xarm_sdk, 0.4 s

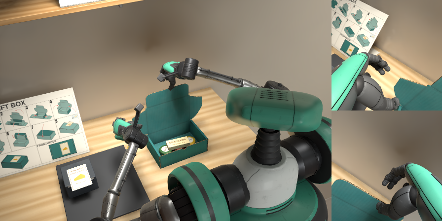R 623 -2 1175, 34 -1 -94, 94 -1 34, 36, tips 15 21 125, 23 72 125, 6 73 125, -10 40 66, -22 39 60. L 573 190 1068, 59 -57 -58, -71 -71 -2, 60, tips 15 -9 124, 24 -84 126, 6 -84 126, -10 -40 66, -22 -39 60. Base. Camera -410 470 1912, 72 -32 -61, -43 -90 -4
right.set_servo_cartesian([623.3, -2.4, 1174.9, 160.0, 0.5, 89.5])
right.set_gripper_position(322)
right.move_thumb(15.1, 21.2, 124.7)
right.move_index(23.3, 72.3, 125.2)
right.move_middle(6.3, 72.8, 125.4)
right.move_ring(-10.1, 40.3, 65.8)
right.move_little(-21.7, 39.0, 59.9)
left.set_servo_cartesian([573.3, 190.3, 1067.7, -178.2, -54.7, -46.4])
left.set_gripper_position(528)
left.move_thumb(15.0, -9.2, 124.4)
left.move_index(23.9, -83.7, 125.5)
left.move_middle(6.4, -84.0, 125.6)
left.move_ring(-10.1, -39.9, 65.7)
left.move_little(-21.5, -38.8, 59.6)
base.move(0.0, 0.0, 0.0)

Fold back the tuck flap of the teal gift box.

right.set_servo_cartesian([623.9, -2.1, 1164.3, 159.9, 0.3, 89.6])
right.set_gripper_position(256)
right.move_thumb(15.1, 27.2, 124.7)
right.move_index(23.3, 68.3, 125.2)
right.move_middle(6.3, 67.8, 125.4)
right.move_ring(-10.2, 40.6, 65.7)
right.move_little(-21.5, 39.0, 60.0)
left.set_servo_cartesian([573.1, 190.0, 1067.9, -178.2, -54.6, -46.4])
left.set_gripper_position(529)
left.move_thumb(15.1, -8.8, 124.4)
left.move_index(23.9, -83.9, 125.5)
left.move_middle(6.4, -84.2, 125.6)
left.move_ring(-10.1, -39.8, 65.7)
left.move_little(-20.7, -39.0, 59.1)
base.move(0.0, -0.1, 0.0)
